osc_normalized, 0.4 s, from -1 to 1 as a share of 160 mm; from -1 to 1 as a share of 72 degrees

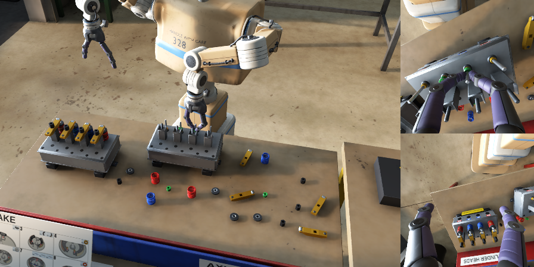R 323 -307 299, 0 0 -100, 0 100 0, 126, tips 0 -74 146, 0 74 147. L 329 134 132, 0 0 -100, 7 100 0, 1, tips 0 10 146, 0 -8 144. Base. Camera 1304 674 1142, -65 -34 -68, -47 88 1

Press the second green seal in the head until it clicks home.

[0.000, 0.000, 0.000, 0.000, 0.000, 0.000, -1.00, 0.000, 0.000, 0.000, 0.000, 0.000, 0.000, 0.002, 0.001, -0.033, 0.000, 0.000, 0.000, 1.00, 0.000, 0.000, 0.000, 0.000, 0.000, 0.000, 0.000, 0.000, 0.000]
